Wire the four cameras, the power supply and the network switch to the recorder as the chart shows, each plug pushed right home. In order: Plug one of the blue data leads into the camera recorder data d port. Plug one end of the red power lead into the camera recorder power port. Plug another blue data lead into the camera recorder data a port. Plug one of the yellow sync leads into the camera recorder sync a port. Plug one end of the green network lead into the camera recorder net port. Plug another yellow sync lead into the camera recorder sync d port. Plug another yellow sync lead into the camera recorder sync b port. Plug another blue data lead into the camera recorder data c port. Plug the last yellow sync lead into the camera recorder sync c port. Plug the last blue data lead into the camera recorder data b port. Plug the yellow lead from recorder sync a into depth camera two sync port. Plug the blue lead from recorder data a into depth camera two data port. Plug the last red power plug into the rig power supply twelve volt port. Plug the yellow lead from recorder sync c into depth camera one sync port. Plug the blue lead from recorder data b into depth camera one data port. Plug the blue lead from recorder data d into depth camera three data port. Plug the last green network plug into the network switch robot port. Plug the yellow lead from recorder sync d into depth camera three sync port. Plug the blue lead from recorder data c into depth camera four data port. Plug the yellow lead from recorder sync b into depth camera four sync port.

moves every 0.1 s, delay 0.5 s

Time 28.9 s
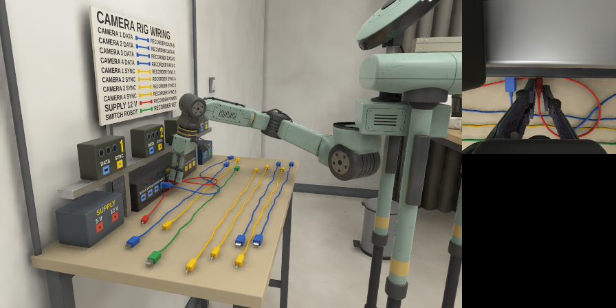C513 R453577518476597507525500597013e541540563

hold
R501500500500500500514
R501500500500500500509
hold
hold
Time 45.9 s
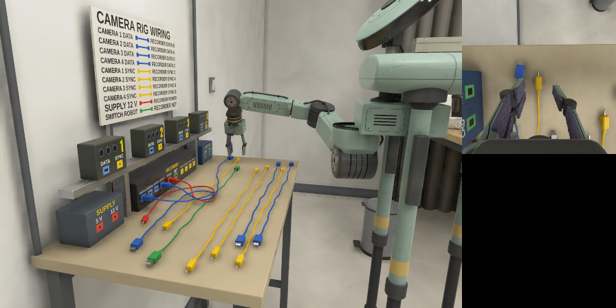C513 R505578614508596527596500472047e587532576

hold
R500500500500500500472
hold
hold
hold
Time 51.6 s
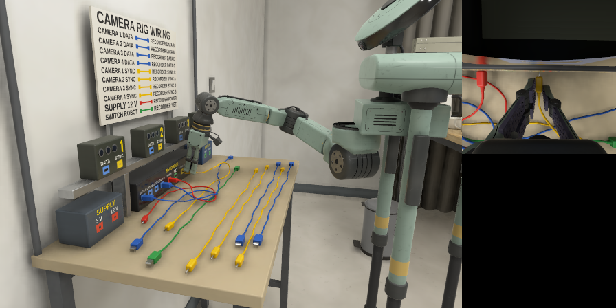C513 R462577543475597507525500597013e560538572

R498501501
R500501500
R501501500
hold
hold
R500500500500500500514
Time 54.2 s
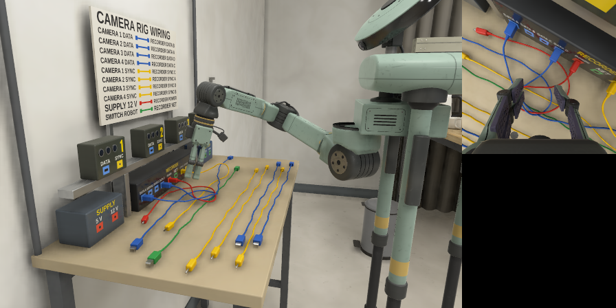C513 R467567499474596493473499596056e546533564

R493501444499481501500e470501466
R493500446499482501500e472503465
R493501445499481500500e472502460
R493502446500481500500e475503459
R494502445500481501500e477503457
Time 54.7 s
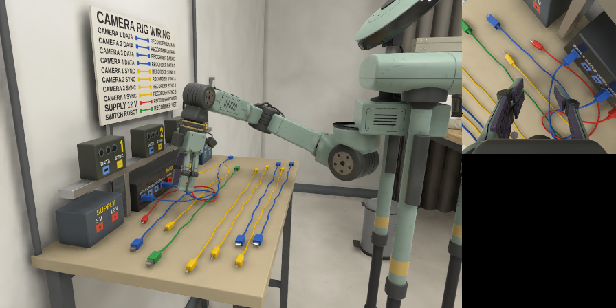C513 R463568469479596484442500581056e527533550

R496506447499482501500e480505458
R499510448499482501500e483508460
R501513454499484501500e486509464
R502512466500488501500e491508473
R502509479499492501500e495506485
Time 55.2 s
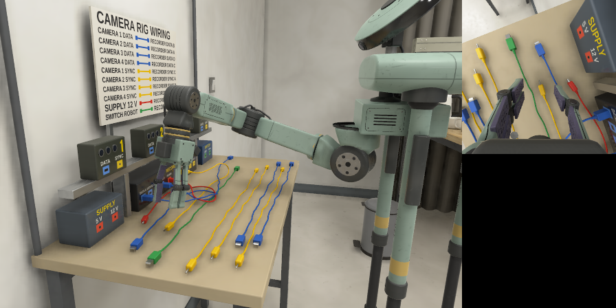C513 R460568439486596478417500556056e512533529

R501504492499497500500
hold
hold
hold
hold
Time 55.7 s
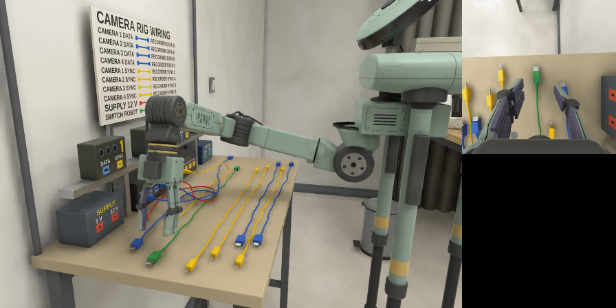C513 R459573414492596474404500528056e504537508

R500507501500501500476
R500513501
R500517501
R500517501
R500516500
R500513500
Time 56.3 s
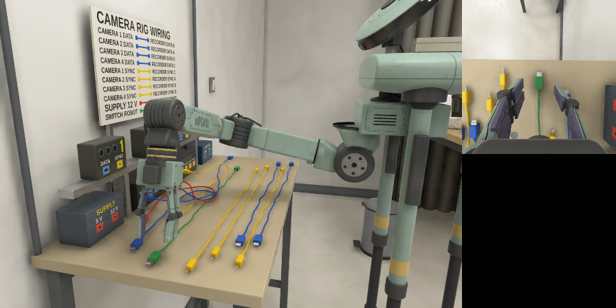C513 R460574412493596473403500525056e503538507

R500507500
hold
hold
R500500500500500500468
hold
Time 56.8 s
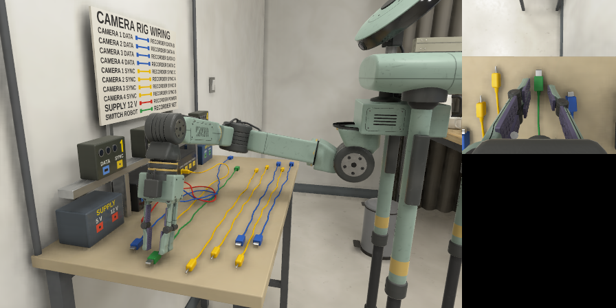C513 R460583412493596473404500526032e503542508

hold
hold
hold
hold
hold
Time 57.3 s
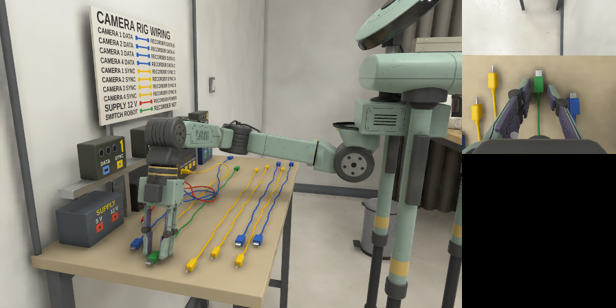C513 R460584412493596473403500526029e503543509

hold
hold
hold
R501490501500501500500e501490499
R500478503500502500500
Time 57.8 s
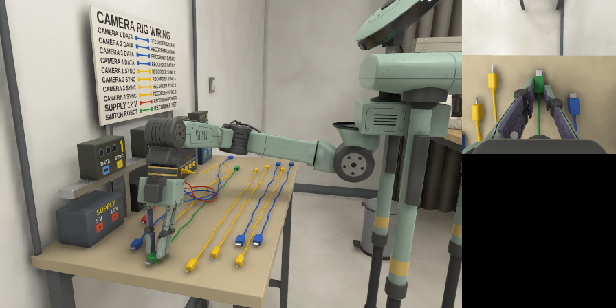C513 R460584412493596473403500526017e503543509

R495466513500507501500
R490459523500513500500
R486456529500516500500e509475512
R487458530500516500500e510475511
R490463535500517500500e512477516
R493467541500518500500
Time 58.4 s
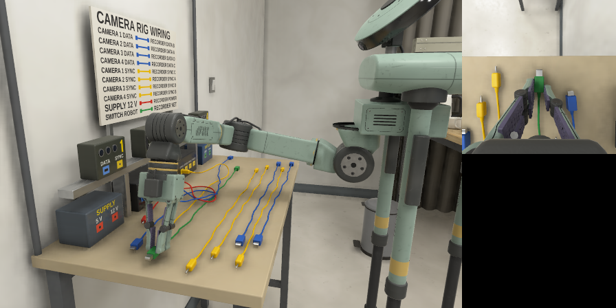C513 R460580413492596473404500528017e503540509

R499476547500518500500
R506486550501518499500e519490534
R510494552501517499500e523493539
R512498552500516499500e525496540
R513500553500516500500e527499540
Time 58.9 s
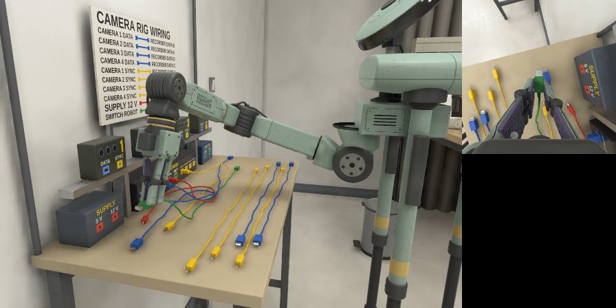C513 R454558428485596476415500553017e508528515

R514500554501517499500e529500537
R514501552501516499500e529500533
R514501553500516499500e532500533
R514500554500516499500e533501531
R513500553500516499500e533501527
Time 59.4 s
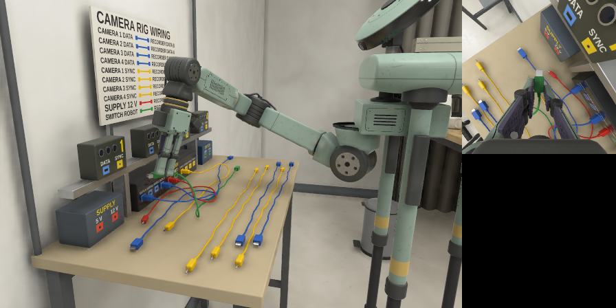C513 R457551455478596482437500577017e519524535

R513501553501517500500
R513503552501517500500
R509507549500516499500e529505519
R505513544500516499500e525505515
R501520537501515500500e519507512
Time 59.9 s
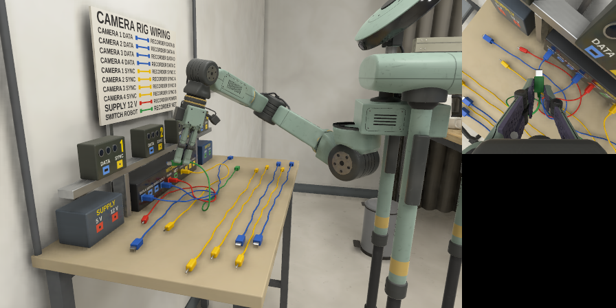C513 R464551483474596489463500593017e536524554

R497523529501513500500e512509509
R494526523500512500500e507511507
R493528521500511500500e505512506
R492530520500511500500e504511505
R492529518500511500500e502511504
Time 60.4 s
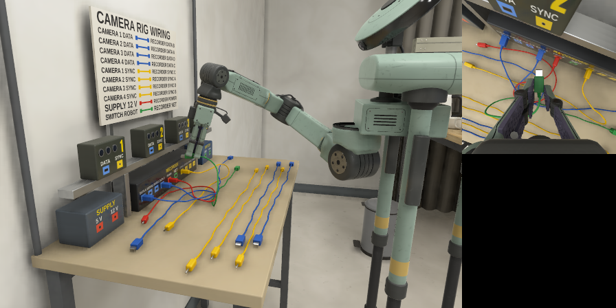C513 R469554510472596497493501600017e552526565

R492525515500509500500e501509503
R494521513500507500500
R497511507501504500500
R499504502
hold
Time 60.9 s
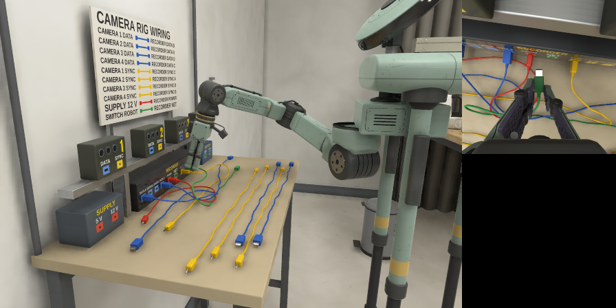C513 R467569524473596504515500599017e557532569

hold
hold
hold
hold
R497500501
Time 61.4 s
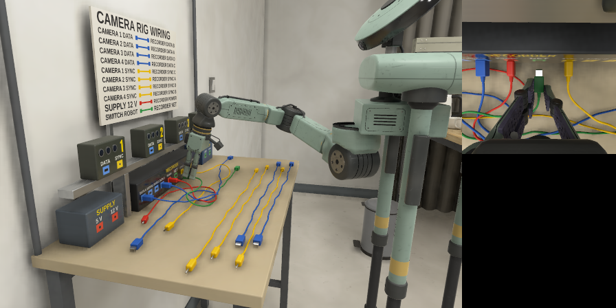C513 R464577529474596507526500597017e556535570

R494500502
R492500502
R492500502
R492500502
R492500503
R492500503
R491500502
R490500502500500501500
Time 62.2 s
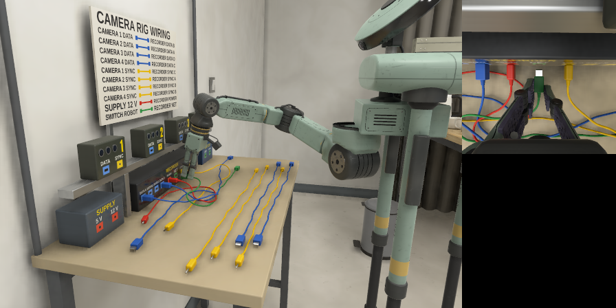C513 R462577529474596507526500597017e555536569

R490500503
hold
hold
hold
R498500501
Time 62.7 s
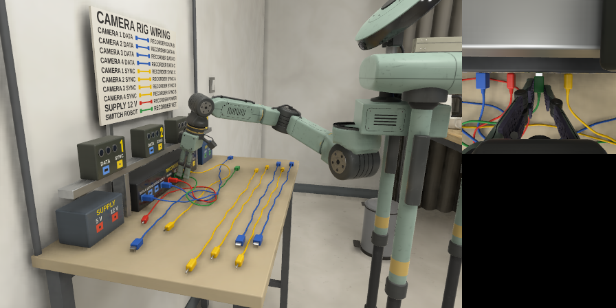C513 R458577530474596507526500597017e552536568

R501500500
hold
R501500500
hold
hold
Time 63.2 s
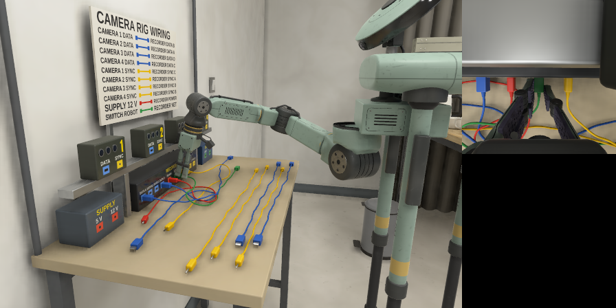C513 R457577531475597507526500597017e551536567

R501500500500500500515
R501500500500500500509
hold
hold
R502495499
R506485498e504489499
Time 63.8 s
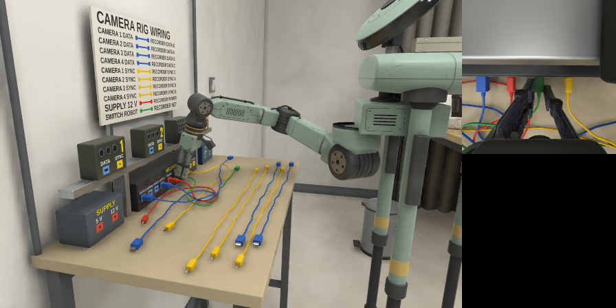C513 R457577531473596507526500597017e552537568

R511479490500497500530
R516478476500491500500
R519484462500486499500
R519491455500484499500e495495496
R515496450500482500500e490497494
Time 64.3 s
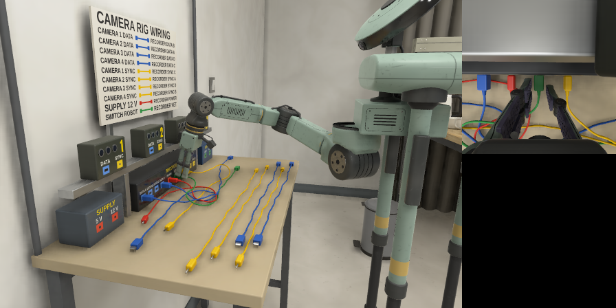C513 R458576530473596507525500597026e552536568

R512498448500481500500e484499492
R508499448499481499500e479500489
R505500448499481499500e476499486
R504501447500481500500e474500484
R504501446500481500500e472501482
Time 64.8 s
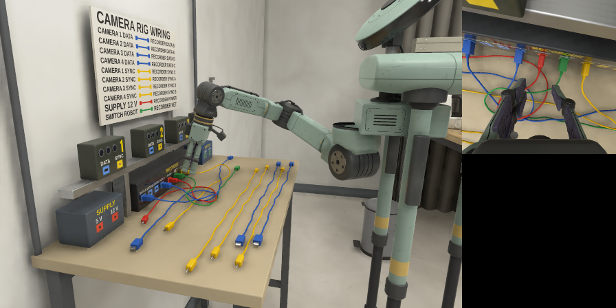C513 R467567514472596502505500600052e553532567

R504501445499481500500e471501479
R503501447499481500500e472500477
R503501448499482500500e472501475
R503501446499481500500e471501471
R504501446500481500500
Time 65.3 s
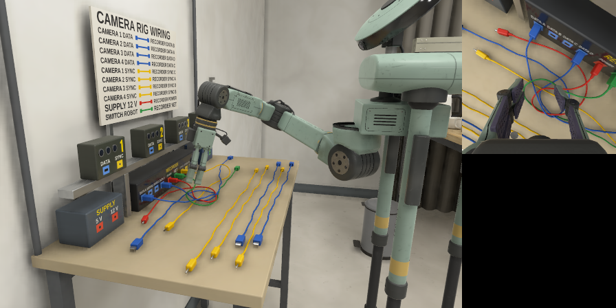C513 R470567485474596493470499595056e542531561

R504501447500481500500
R504501447499481500500
R504501447499481500500e476501464
R504501447499481501500e478500462
R505502448499482501500e480503462
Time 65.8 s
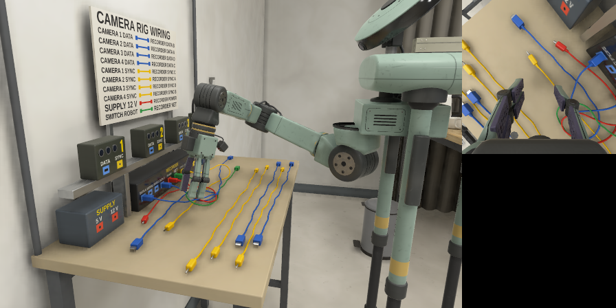C513 R472568457478596483439500579056e526531547

R507507449500482500500e481506460
R509511452500482500500e484507462
R511513457499483501500e488508469
R510512468499487501500
R506507481499493500500
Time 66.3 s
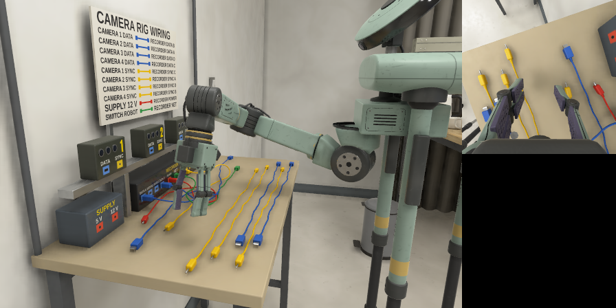C513 R475568428485596477415500553056e512531528

R502503493
R500501499
hold
hold
hold
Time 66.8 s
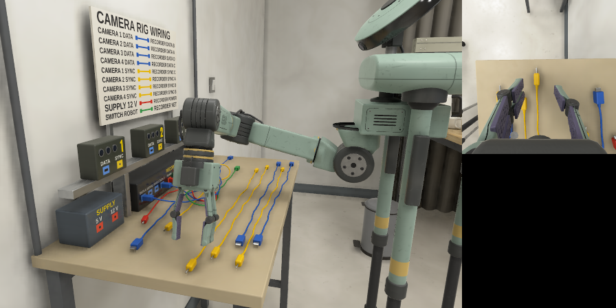C513 R480574406493596474404500527056e504535509

R500506500500499500470
R500513500
R500517500
R500517500
R500515500
R500514500e500503502
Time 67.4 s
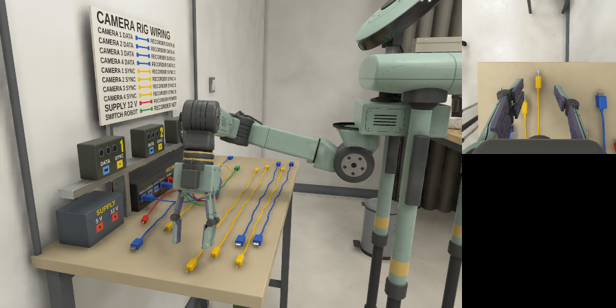C513 R480574405493596473403500526056e504536508

Re500500501
R500502500
hold
hold
R500500500500500500474
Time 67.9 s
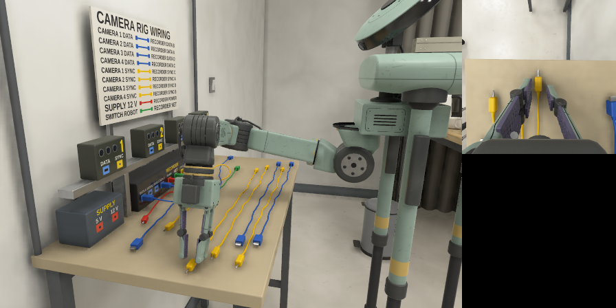C513 R480583405493596473403500525026e503540509

hold
hold
hold
hold
hold
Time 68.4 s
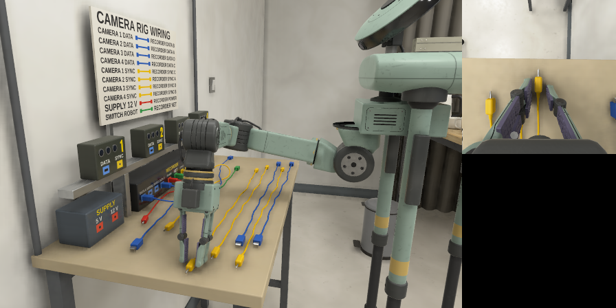C513 R480584405493596473403500525026e503541509

hold
hold
hold
hold
R500490501
